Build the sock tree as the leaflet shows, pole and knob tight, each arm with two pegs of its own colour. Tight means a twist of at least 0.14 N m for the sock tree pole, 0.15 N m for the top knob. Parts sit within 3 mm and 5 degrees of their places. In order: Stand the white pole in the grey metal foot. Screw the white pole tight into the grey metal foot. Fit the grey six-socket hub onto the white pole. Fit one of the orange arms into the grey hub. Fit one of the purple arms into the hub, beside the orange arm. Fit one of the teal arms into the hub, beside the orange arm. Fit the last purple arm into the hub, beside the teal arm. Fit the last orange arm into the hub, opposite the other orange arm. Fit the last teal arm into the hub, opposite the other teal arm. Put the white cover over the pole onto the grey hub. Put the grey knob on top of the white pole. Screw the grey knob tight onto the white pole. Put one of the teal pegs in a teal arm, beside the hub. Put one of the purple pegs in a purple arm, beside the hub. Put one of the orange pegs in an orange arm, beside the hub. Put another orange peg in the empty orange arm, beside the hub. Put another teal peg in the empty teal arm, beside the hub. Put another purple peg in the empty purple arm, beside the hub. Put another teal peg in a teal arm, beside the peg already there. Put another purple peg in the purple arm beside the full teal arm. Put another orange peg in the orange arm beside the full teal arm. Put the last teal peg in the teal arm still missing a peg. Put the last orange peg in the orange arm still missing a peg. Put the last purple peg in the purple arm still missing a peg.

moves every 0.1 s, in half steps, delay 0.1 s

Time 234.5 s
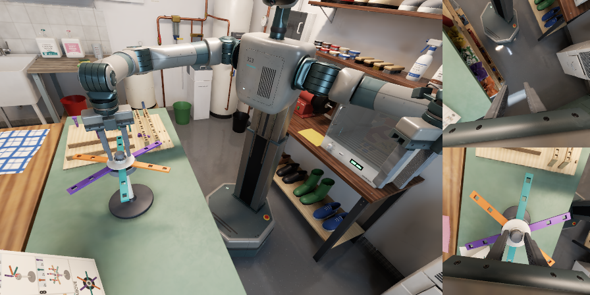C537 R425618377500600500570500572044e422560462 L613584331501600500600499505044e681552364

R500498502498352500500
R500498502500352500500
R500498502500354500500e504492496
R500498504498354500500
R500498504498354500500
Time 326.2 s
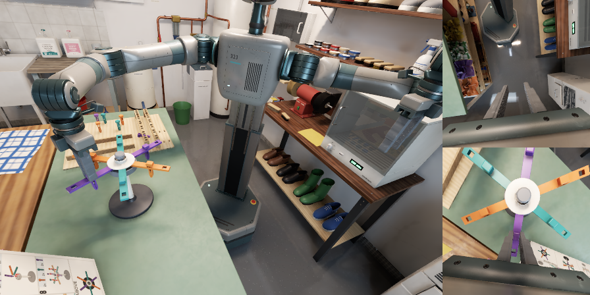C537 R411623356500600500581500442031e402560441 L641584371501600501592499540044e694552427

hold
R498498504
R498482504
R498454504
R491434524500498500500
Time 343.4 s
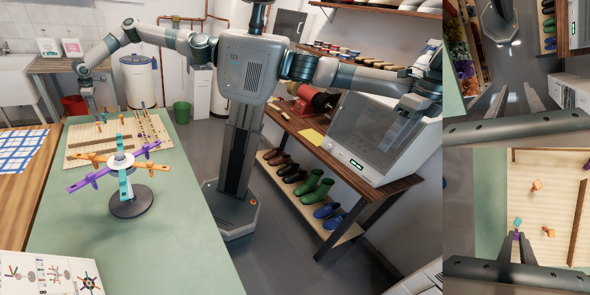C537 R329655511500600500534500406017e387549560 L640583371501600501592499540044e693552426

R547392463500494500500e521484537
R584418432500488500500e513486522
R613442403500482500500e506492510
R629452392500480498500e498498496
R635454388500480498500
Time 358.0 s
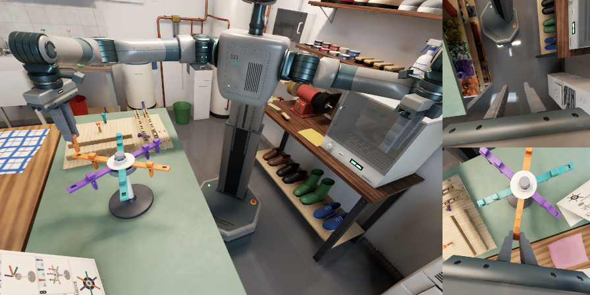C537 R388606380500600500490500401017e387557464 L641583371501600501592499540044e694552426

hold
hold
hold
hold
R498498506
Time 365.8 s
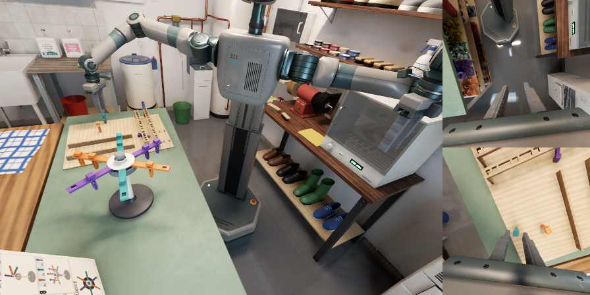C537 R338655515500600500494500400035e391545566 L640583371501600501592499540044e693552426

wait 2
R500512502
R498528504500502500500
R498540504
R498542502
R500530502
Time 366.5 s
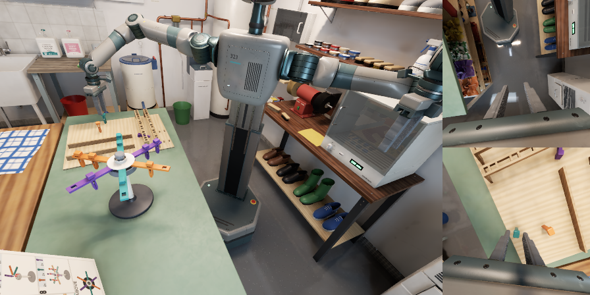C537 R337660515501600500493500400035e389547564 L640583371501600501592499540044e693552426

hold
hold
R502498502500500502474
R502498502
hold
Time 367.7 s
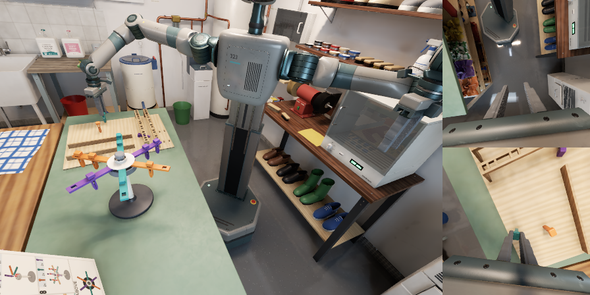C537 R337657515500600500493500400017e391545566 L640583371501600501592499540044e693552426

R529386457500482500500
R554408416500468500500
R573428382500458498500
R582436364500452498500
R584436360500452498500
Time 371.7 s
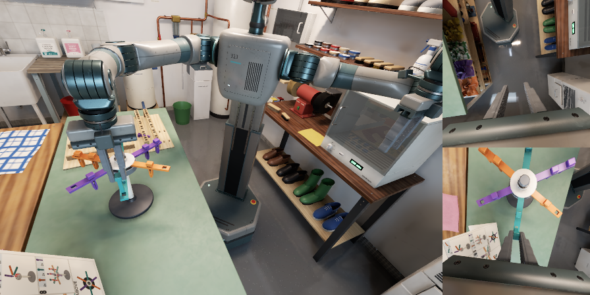C537 R441606341500600500591500541017e421550424 L641584371501600501592499540044e694552427

R494498506
hold
hold
hold
hold
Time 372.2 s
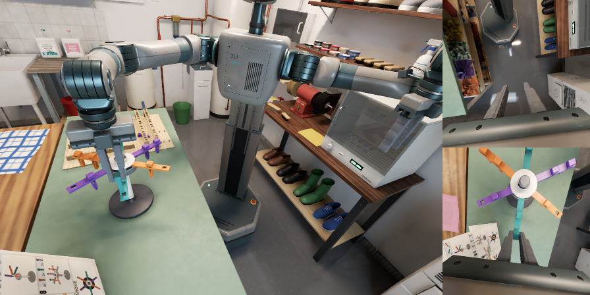C537 R440606341500600500591500540017e420550424 L641584371501600501592499540044e694552427

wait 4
R500508504502500500500
R502516504
R502522504
R500520504500500502500
R500514504
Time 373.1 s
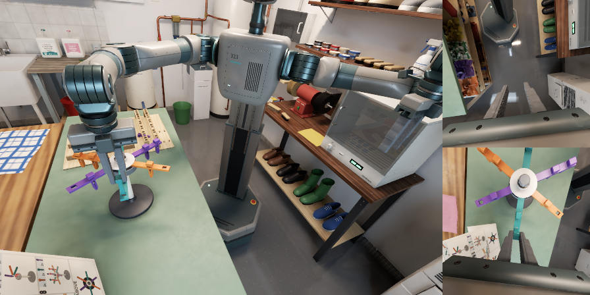C537 R441609341500600501591500540017e421552424 L641584371501600501592499540044e694552427

hold
hold
hold
hold
R498510504
R498522504
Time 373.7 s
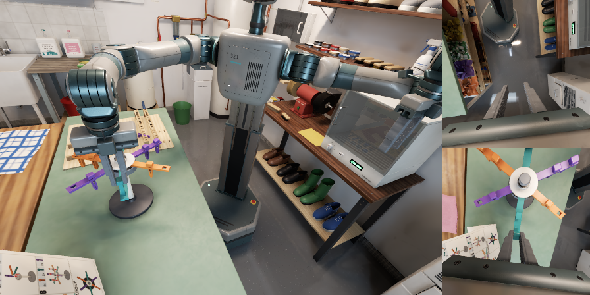C537 R441611341499600501591501540017e421553424 L641584371501600501592499540044e694552427

R498534504
R498538504
R498538504
R500538504
R500538504
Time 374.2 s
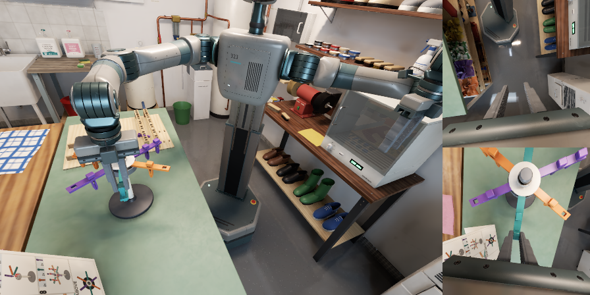C537 R441618341499600501591501540017e421557424 L641584371501600501592499540044e694552427

R498534504
R498524504
hold
hold
hold
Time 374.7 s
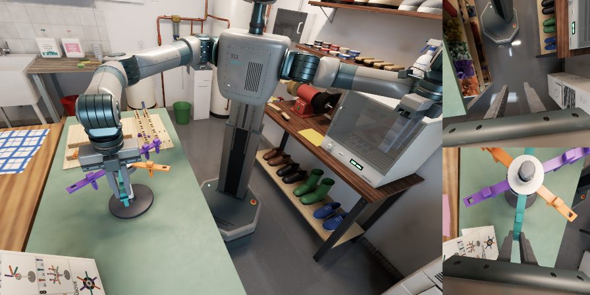C537 R441623341499600500591501540017e420560424 L641584371501600501592499540044e694552427

R498500504500500500515
hold
hold
R500498504
R500482504
R500456504
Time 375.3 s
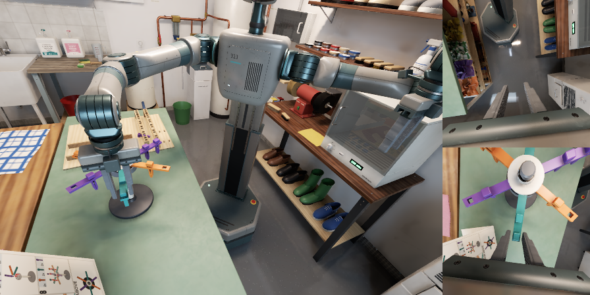C537 R441622342499600501591501540032e420560424 L641584371501600501592499540044e694552427

R494422508500506500500
R489394518500518498500e494440504 Le498500496
R469396547500528498500
R442422586500534500500
R420460622500534500500
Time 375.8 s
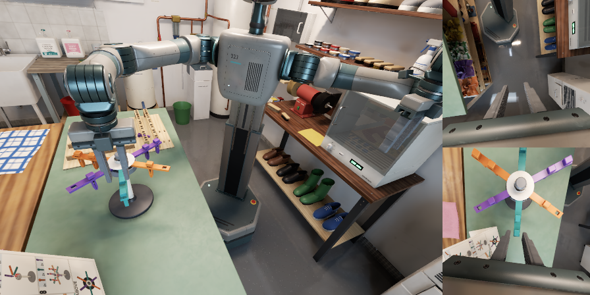C537 R437606347499600500596501529032e415551428 L641584371501600501592499540044e694552427

R406486643500536498500
R400500649502536498503
R400510651502536498500e398514633
R402518649502536498500
R404526651502536500500
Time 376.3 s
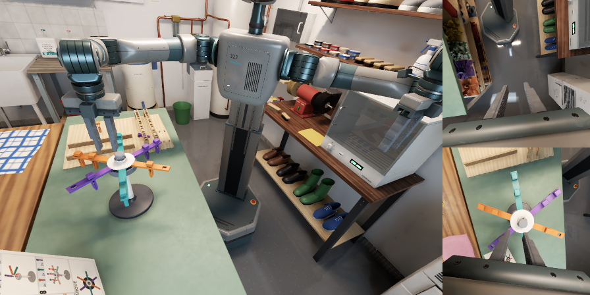C537 R416606378499600500600501502035e392553455 L641584371501600501592499540044e694552427

R404534649502536498500
R404540649502536498500
R404548647502536498500
R404550647502536500500e458516651
R406552645502536500500e468512651
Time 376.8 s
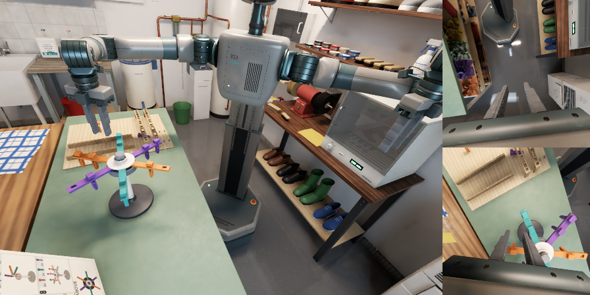C537 R399613404500600500598500480035e379558486 L641583371501600501592499540044e694552426

R406550643502536500500e476504655
R408550643500536500500
R408550643500536500500
R408550643500536500500
R406550643500536500500
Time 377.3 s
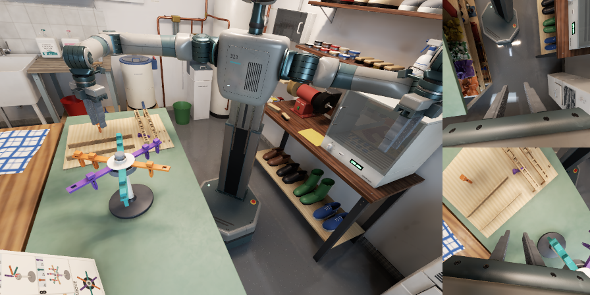C537 R378625435500600500589500453035e376559517 L640583371501600501592499540044e694552426

R406550643500536500500
R408550643500536500500
R408550643500536500500
R408550643500536500500
R406550643500536500500
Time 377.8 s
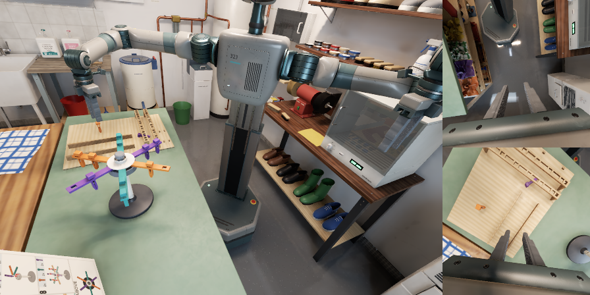C537 R361635461501600500576499435035e380555543 L640583371501600501592499540044e693552426

R406550643500536502500
R410552639500534502500
R416560630500534502500e521490551 Le502500498
R433566604500528502500
R458572567500520502500
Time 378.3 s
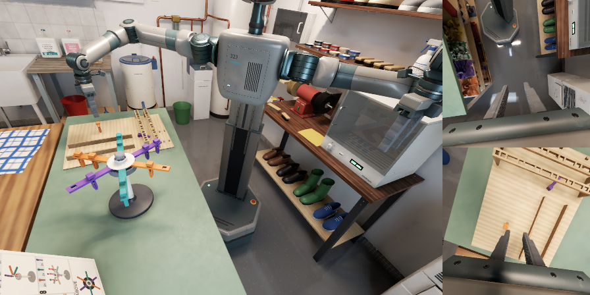C537 R343648489501600500557499418035e385552556 L640583371501600501592499540044e693552426

R481562533
hold
R500516504
hold
hold
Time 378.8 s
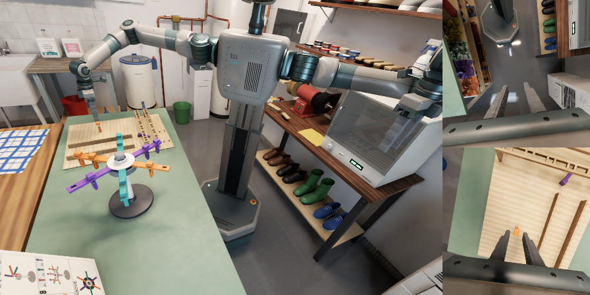C537 R341654491500600500555500416035e385552555 L640583371501600501592499540044e693552426

hold
hold
R500498500
R502498498
R502498496
hold
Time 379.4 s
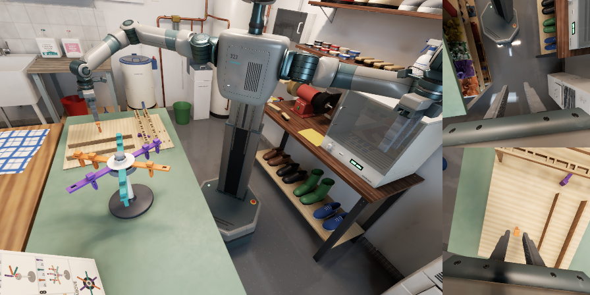C537 R341654491500600500555500416035e385552555 L640583371501600501592499540044e693552426

hold
hold
R502514502
R500530502
R500542502
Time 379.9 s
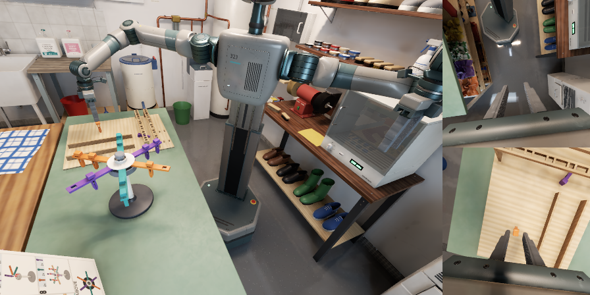C537 R341657491500600500555500416035e384553554 L640583371501600501592499540044e693552426

R500542500
R502530502
hold
hold
R500498502500502500474
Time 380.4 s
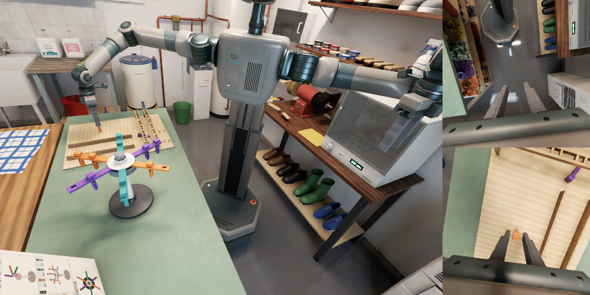C537 R341662491500600500555500416035e384554552 L640583371501600501592499540044e693552426

hold
hold
R502498500
hold
hold
hold
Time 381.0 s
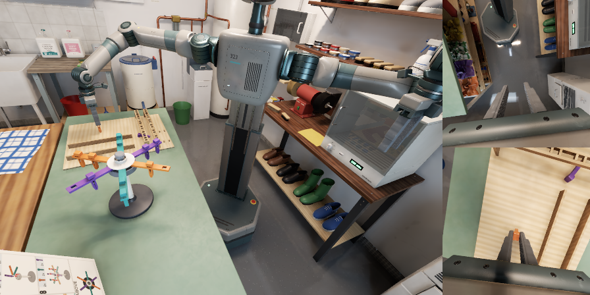C537 R341662490500600500554500416017e383554552 L640583371501600501592499540044e693552426

hold
hold
hold
R502498504
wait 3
R502470502
R502438502
R504398498
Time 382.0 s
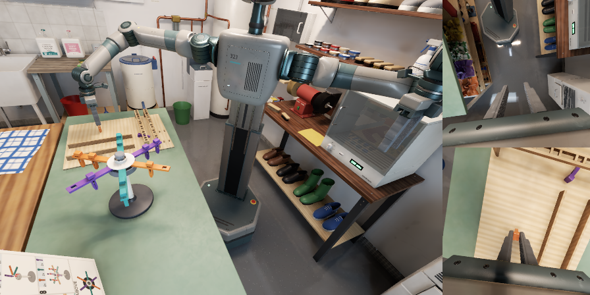C537 R341660491500600500554500416017e384553554 L640583371501600501592499540044e693552426

R512378492500502500500
R543386463500506500500
R578404430500512498500
R605422403500516498500
R617430389502518498500
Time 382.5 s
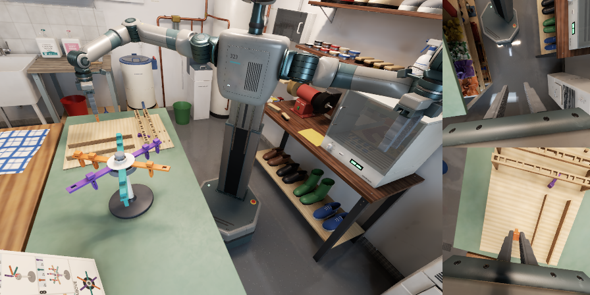C537 R348639484500600500550500414017e386550557 L640583371501600501592499540044e693552426

R621432386500520498500
R623432386500520498500
R623432388500520498500
R623432388500518498500
R623432388500518500500e469520387
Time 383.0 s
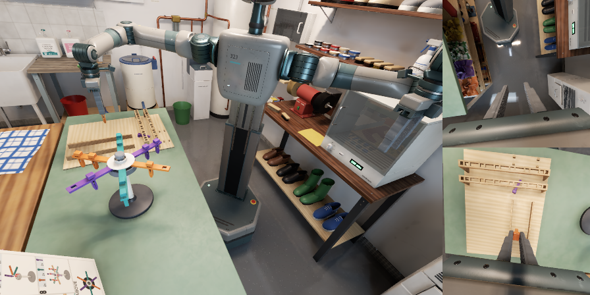C537 R372626461500600500538500408017e380554543 L640583371501600501592499540044e693552426

R623432386500518500500e470516373
R623432386500518500500e474508361
R621434386500518498500
R621436388500518498500
R623438386500520498500
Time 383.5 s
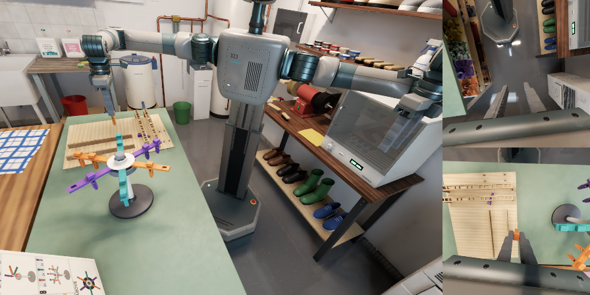C537 R399611435500600500525500403017e376556516 L640584371501600501592499540044e693552426

R625446384500520500500
R627456382500520500500e521488323
R629468380500518500500
R631478380498518500500
R631486380498518500500
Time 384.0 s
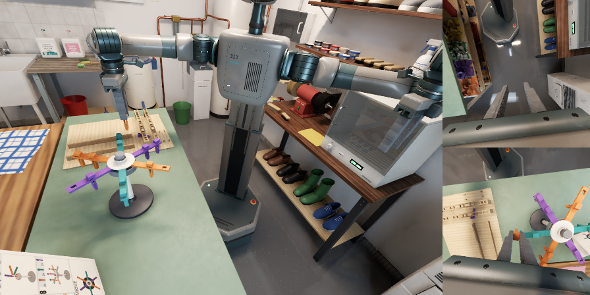C537 R422603413500600501513501401017e380555480 L641584371501600501592499540044e693552426

R631492380498518500500e567472340 Le498498496
R631496380498518500500e578466346
R629498380498520500500e588468351
R627498382498520500500e596480359
R621502388498518498500
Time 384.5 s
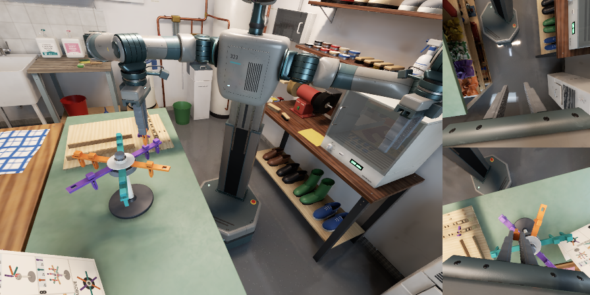C537 R448602388500600501500501400017e396549449 L641584371501600501592499540044e694552426

R595514411498514498500
R566524438496510500500
R533524469496506500500
hold
R502504500
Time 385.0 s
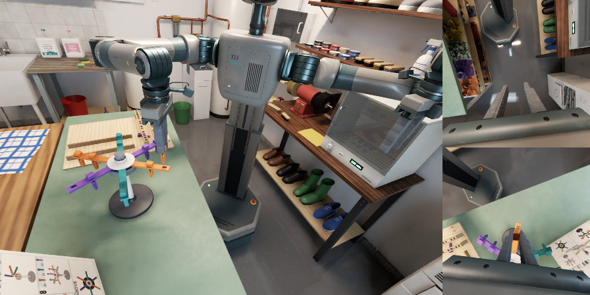C537 R464606373500600500491500400017e407551435 L641584371501600501592499540044e693552426

hold
hold
hold
hold
hold
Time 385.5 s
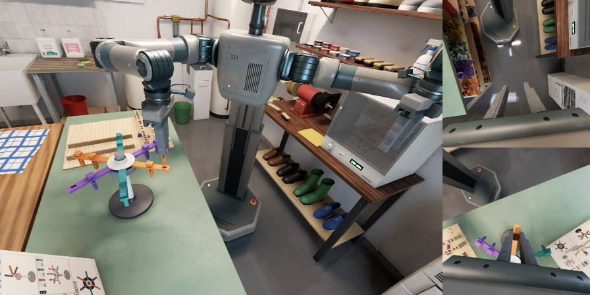C537 R464606373500600500491500400017e407551435 L641584371501600501592499540044e694552426

hold
hold
hold
R496510502502502500500
R494520500
R494526500
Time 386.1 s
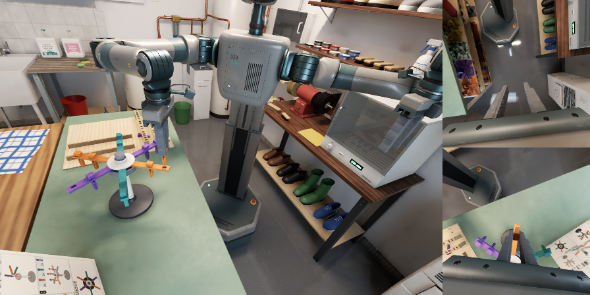C537 R464607373500600501491501400017e407552435 L641584371501600501592499540044e693552426

R496522502
R498514502
R498508504
hold
hold
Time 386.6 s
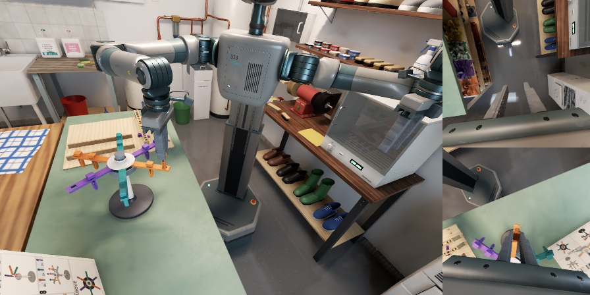C537 R464611373500600501490501400017e407553435 L641584371501600501592499540044e693552426

hold
hold
hold
R498498504
R496498504
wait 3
R498510504
R498522504
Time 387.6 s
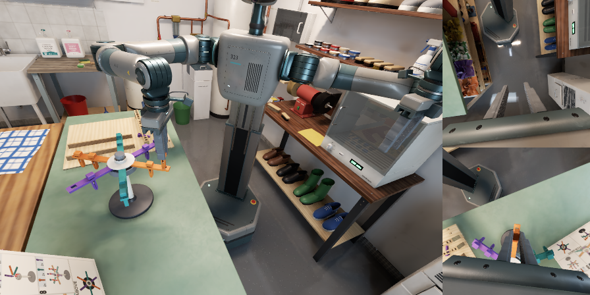C537 R463611373500600501490501400017e407554435 L641584371501600501592499540044e693552426

R498534504
R496538504
R496540504
R496540504
R496540504
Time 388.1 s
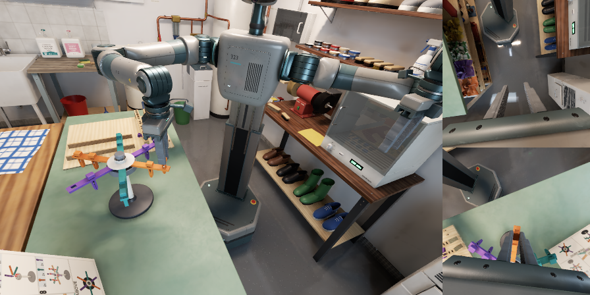C537 R463617373501600501490501400017e407558436 L641584371501600501592499540044e694552426

R496536504500500500500
R498526504
hold
hold
hold
